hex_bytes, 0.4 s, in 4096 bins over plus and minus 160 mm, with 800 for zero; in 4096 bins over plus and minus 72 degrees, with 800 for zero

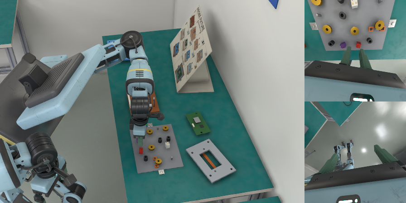R -287 990 619, 0 100 0, -29 0 -96, 110. L -44 1258 1052, 0 100 1, -8 1 -100, 26. Base. Camera 1337, 0 70 72, 100 0 0

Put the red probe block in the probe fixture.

80080080080080080000080687E8B37FD7FF809C3D800800800
